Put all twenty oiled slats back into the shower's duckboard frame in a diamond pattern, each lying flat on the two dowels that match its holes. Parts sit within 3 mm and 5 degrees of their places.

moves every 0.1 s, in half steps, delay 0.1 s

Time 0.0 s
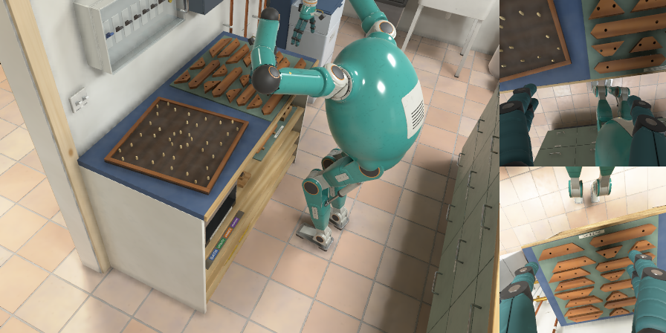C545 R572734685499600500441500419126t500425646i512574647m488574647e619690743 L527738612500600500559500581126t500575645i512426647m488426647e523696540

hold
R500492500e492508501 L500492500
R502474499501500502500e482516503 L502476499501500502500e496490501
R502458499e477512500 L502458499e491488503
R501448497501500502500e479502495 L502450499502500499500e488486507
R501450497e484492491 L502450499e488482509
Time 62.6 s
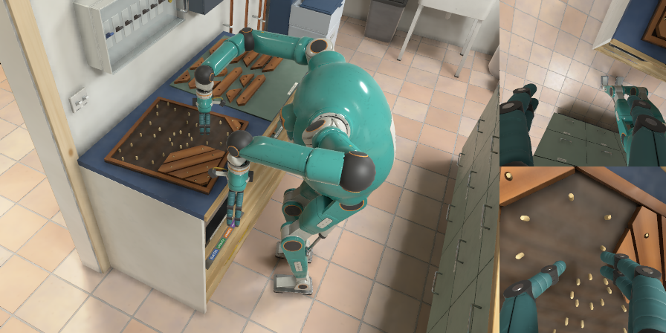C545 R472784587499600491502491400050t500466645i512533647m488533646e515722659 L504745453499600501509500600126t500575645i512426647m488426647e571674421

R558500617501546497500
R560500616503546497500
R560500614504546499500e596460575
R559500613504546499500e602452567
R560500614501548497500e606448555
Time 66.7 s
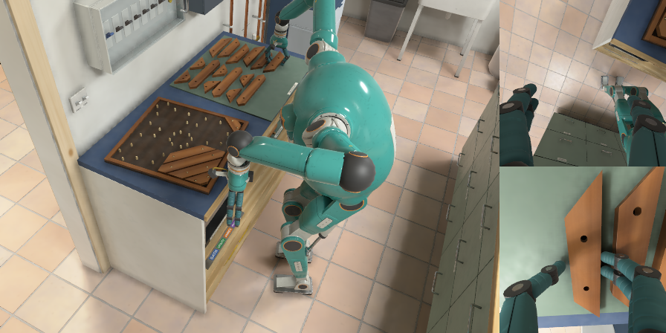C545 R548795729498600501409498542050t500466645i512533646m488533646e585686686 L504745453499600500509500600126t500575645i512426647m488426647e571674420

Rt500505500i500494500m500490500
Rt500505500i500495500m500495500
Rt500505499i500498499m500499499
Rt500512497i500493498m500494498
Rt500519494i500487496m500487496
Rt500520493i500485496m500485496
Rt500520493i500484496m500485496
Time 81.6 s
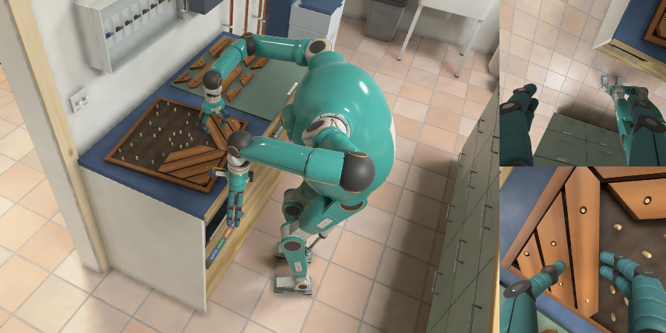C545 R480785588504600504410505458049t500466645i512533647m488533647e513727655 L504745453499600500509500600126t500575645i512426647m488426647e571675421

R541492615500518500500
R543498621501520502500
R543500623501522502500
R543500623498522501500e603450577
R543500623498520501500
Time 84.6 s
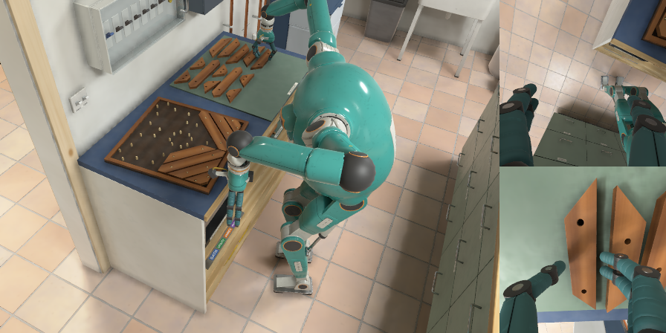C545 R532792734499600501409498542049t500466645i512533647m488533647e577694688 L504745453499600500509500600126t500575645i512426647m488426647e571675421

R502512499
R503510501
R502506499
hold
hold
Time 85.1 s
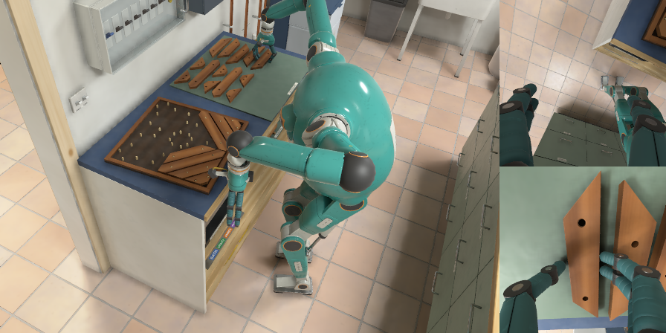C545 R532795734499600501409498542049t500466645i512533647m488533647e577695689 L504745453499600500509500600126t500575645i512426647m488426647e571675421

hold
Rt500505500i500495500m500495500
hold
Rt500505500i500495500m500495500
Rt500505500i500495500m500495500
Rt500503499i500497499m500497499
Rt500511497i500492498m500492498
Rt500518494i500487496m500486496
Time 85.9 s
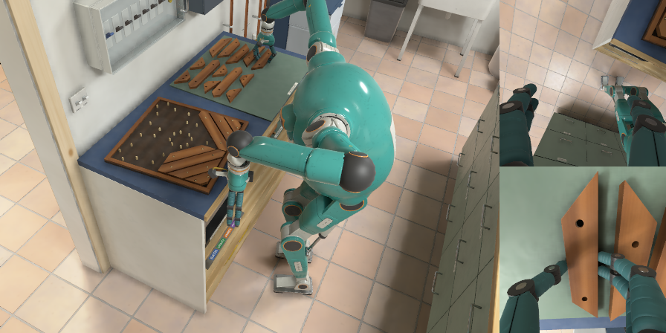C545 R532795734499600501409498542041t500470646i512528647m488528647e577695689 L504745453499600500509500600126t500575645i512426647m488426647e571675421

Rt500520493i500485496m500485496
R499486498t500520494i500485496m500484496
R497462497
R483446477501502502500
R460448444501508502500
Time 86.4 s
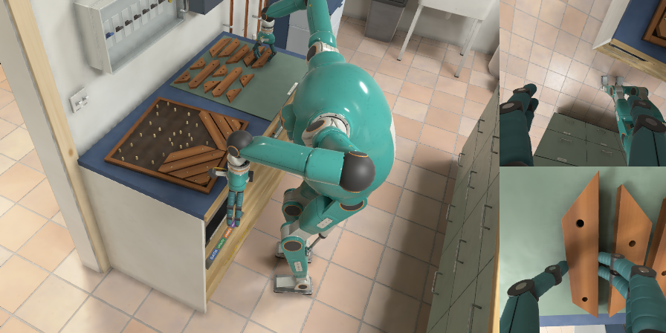C545 R531790733498600501409498542038t500472645i512528646m488528646e579691687 L504745453499600500509500600126t500575645i512426647m488426647e571675421

R443462415500512500500
R431482400499514498500
R427496395499514498500
R424500394500516500500
R426500393498516501500
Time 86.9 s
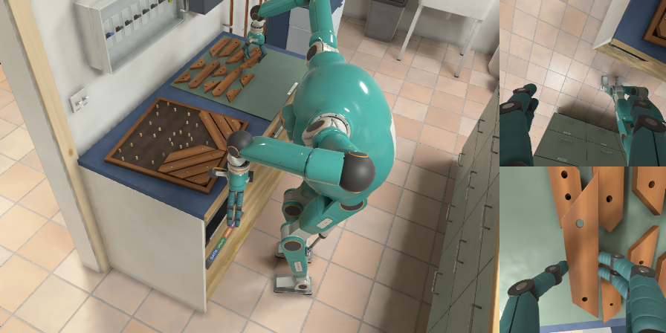C545 R515783709499600502414498552038t500472645i512528646m488528646e577690687 L504745453500600500509500600126t500575645i512426647m488426647e571675421

R425500391498516501500
R425502391498516501500e452544507
R426502393501514502500
R426500393501514502500
R428502392500516500500
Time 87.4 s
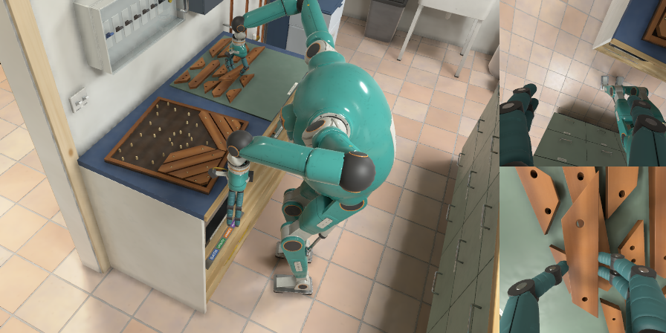C545 R495783680498600502422497563038t500472645i512528646m488528646e564702689 L504745453499600500509500600126t500575645i512426647m488426647e571675421

R425500391498516501500
R426500393498516501500
R426500393500514500500
R426500393500514500500
R426500393501516502500e403534445
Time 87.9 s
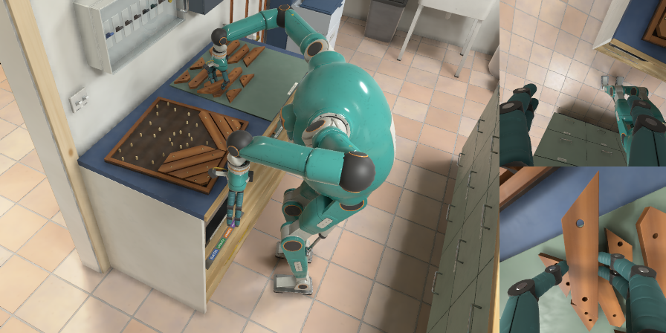C545 R475783651499600502432498573038t500472645i512528646m488528646e540717681 L504745453499600500509500600126t500575645i512426647m488426647e571675421

R426500393501516502500e405528435
R425500391501514502500e408526423
R425500391500514500500e413522415
R426502393500514500500e416516407
R426500393499514503500
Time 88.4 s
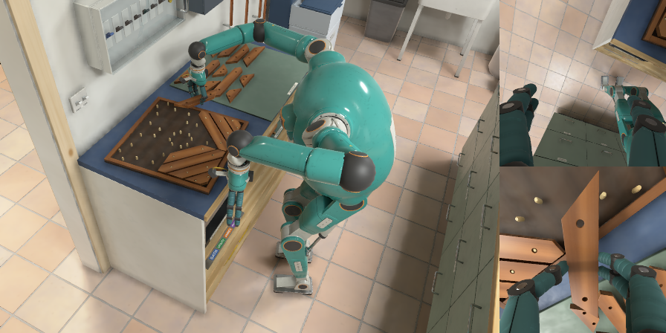C545 R455783621499600502443498582038t500472645i512528646m488528646e515723659 L504745453499600500509500600126t500575645i512426647m488426647e571675421

R427500397501514502500
R431506402501514502500
R443512417501512502500
R459520441501508502500
R477518466499504503500
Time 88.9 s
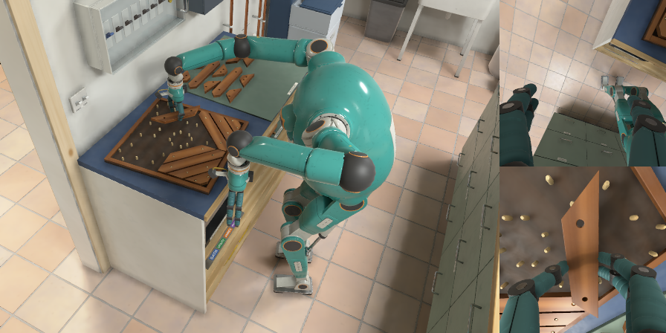C545 R437785596499600502454498589038t500472645i512528646m488528646e501725632 L504745453499600500509500600126t500575645i512426647m488426647e571675421

R491510486499502503500
hold
hold
hold
R499502503
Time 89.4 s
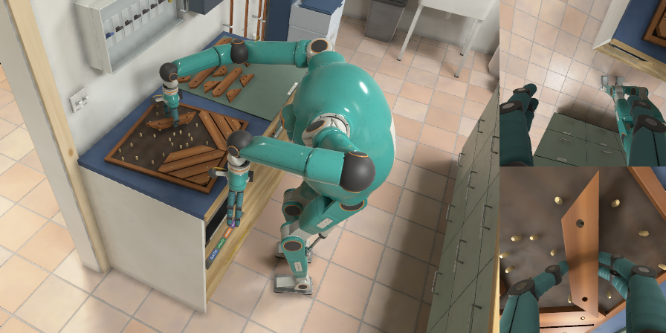C545 R435787593498600502455497589038t500472645i512528646m488528646e501726630 L504745453499600500509500600126t500575645i512426647m488426647e571675421

R499506503499502498500
R499510503499504496500
R500512500
R500512500
R500510500
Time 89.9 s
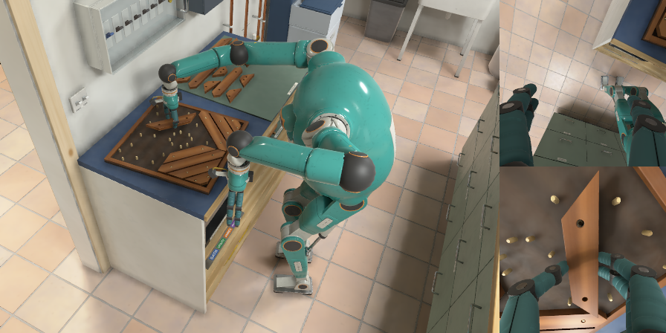C545 R435790594500600501457499590038t500472645i512528646m488528646e501727629 L504745453499600500509500600126t500575645i512426647m488426647e571675421

R500510500
R500510500
R500510500
R500508500
R500506500
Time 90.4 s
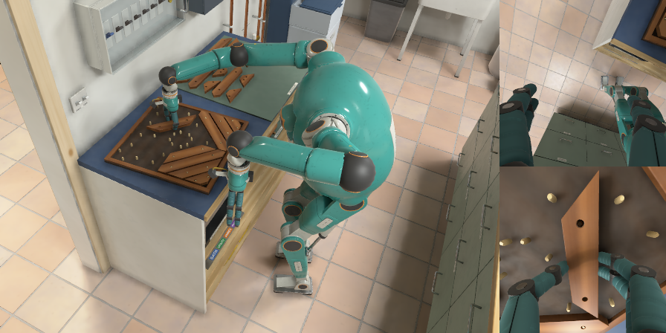C545 R435792594500600501457499590038t500472645i512528646m488528646e501729628 L504745453499600500509500600126t500575645i512426647m488426647e571675421

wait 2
R500500500t500517495i500486496m500486496
Rt500508498i500494499m500493499
Rt500499500i500501500m500501500
Rt500498500i500502500m500502500
Rt500497500i500503500m500503500
Rt500497500i500503500m500503500
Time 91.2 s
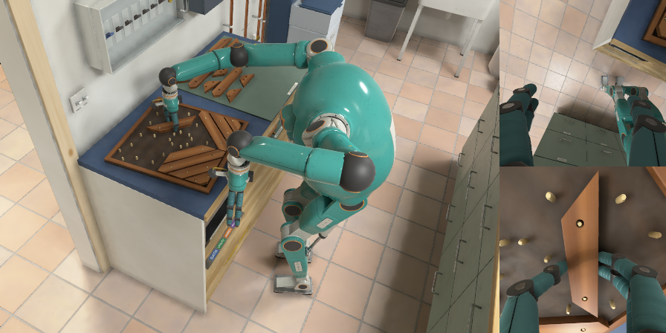C545 R435793594500600501457499590043t500470645i512530646m488530647e501729628 L504745453499600500509500600126t500575645i512426647m488426647e571675421

Ri500503500m500503500
Rt500498500
hold
R501482504t500499500
R505460509t500499500
R520452535500496500500e511472552
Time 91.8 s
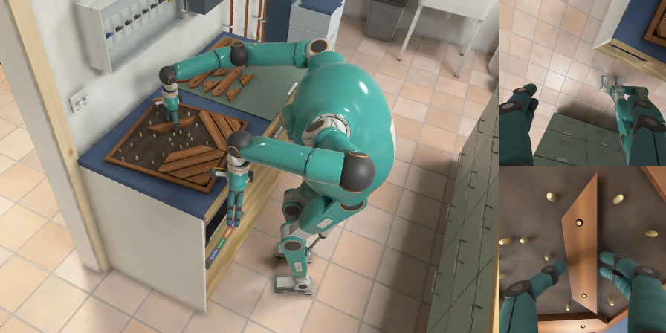C545 R435789594500600502457499590049t500467645i512533646m488533647e501727630 L504745453499600500509500600126t500575645i512426647m488426647e571675421

R540464573500490500500e528478592
R555480603500488500500e544488614
R563494613499486498500e560494614
R563496613499484498500
R565500612499484498500
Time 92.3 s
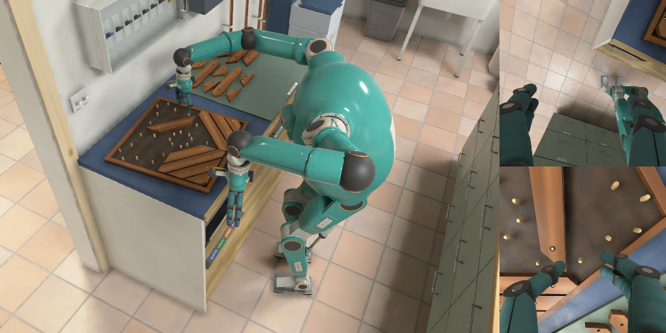C545 R449783620499600502446498584049t500466645i512533646m488533647e514723658 L504745453499600500509500600126t500575645i512426647m488426647e571674421

R564502615502486499500
R562500616500486500500
R563500613499484498500
R563498613499484498500e582468561
R563498613500486500500e582462553
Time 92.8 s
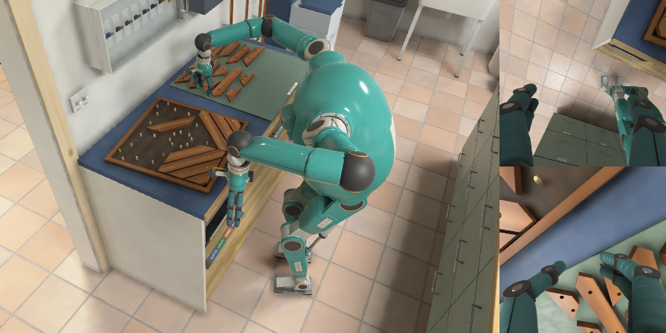C545 R467783651499600502435498576049t500466645i512533646m488533647e536718679 L504745453499600501509500600126t500575645i512426647m488426647e571674421

R562500614500486500500
R563502613499484498500
R562498616500484500500
R562498616500486500500
R563500613500486500500
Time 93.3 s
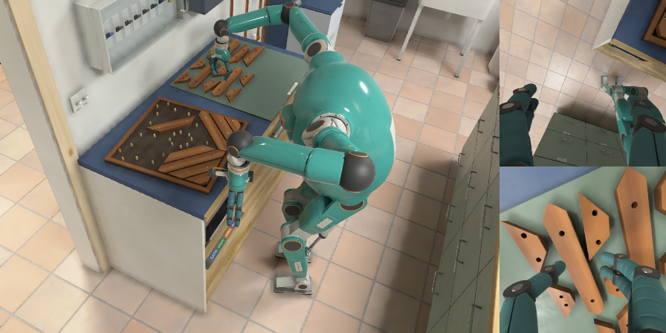C545 R484783681499600501425498566049t500466645i512533646m488533647e557708688 L505745453499600500509500600126t500575645i512426647m488426647e571675421

R563500613500484500500
R562498616500484500500
R562500614500484500500
R563500613502484499500
R563500613502484499500
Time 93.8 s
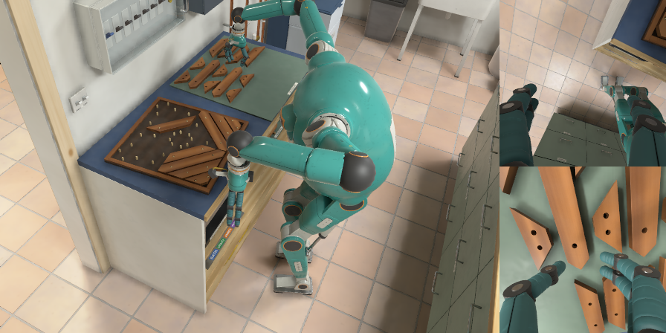C545 R501784712498600501416498555049t500466645i512533646m488533647e569701689 L504745453499600500509500600126t500575645i512426647m488426647e571675421

R562500614500486500500
R560506610500486500500
R558512604500486500500
R545524581502488499500
R528534552502490499500e483530500
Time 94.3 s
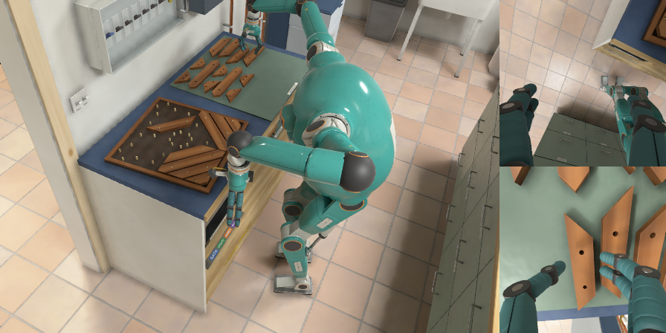C545 R516786740498600501410498544049t500466645i512533646m488533647e569706690 L505745453499600500509500600126t500575645i512426647m488426647e571675421

R514528525
hold
hold
hold
R506502498
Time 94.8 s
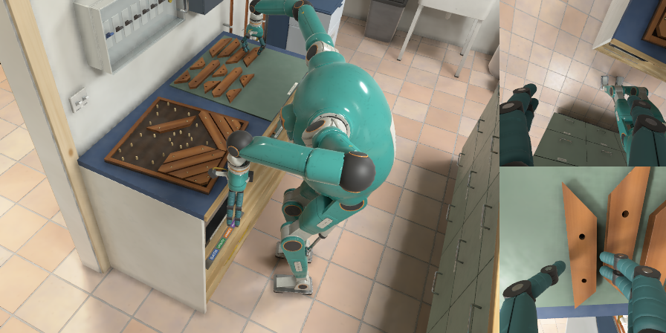C545 R518790743498600501409498542049t500466645i512533646m488533647e567708690 L505745453499600500509500600126t500575645i512426647m488426647e571675421

R511506496
R510512498
R504516499
R500516500
R500514500
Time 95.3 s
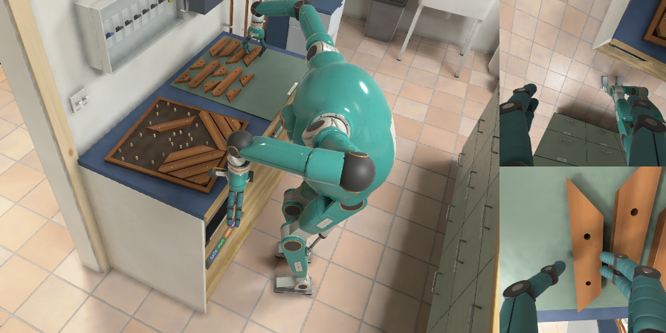C545 R519793742498600501409498542049t500466645i512533646m488533647e568708690 L504745453499600500509500600126t500575645i512426647m488426647e571675421

R502514499
R506514498
hold
R502502499
hold
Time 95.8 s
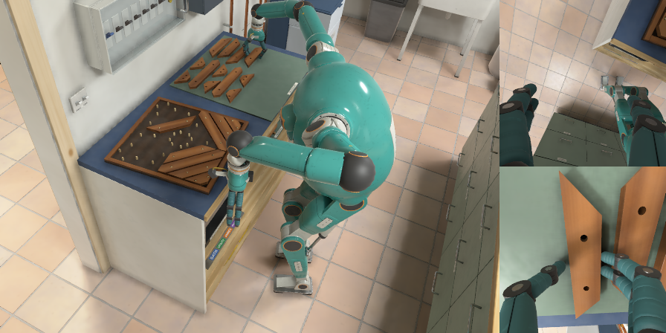C545 R520795742498600501409498542050t500466645i512533646m488533647e568709690 L504745453499600500509500600126t500575645i512426647m488426647e571675421

hold
Rt500504500i500496500m500496500
Rt500507500i500493500m500493500
Rt500505499i500497499m500496499
Rt500512497i500491498m500490498
Rt500518495i500487497m500486497
Rt500518495i500486497m500486497
R498496501t500518494i500485496m500485496
